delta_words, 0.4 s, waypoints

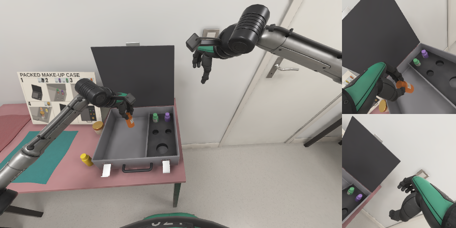R 104 231 435, -4 97 25, -22 -25 94, 65, tips 15 6 124, 21 87 125, 4 87 125, -12 88 122, -27 89 109. L -188 412 396, 0 100 0, -17 0 -99, 15, tips 15 -31 124, 23 -59 125, 6 -62 125, -10 -42 56, -22 -41 51. Base. Head -3 44. Camera 612, 0 72 70, 100 0 0

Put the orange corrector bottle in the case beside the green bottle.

R right 0 tipaway 0t500500500i500500500m500500500r500500500l500501500 L right 92 down 13 away 21 cw 10 close 14t501483495i499507497m500509496r500500500l501501500 B500500500 E500500
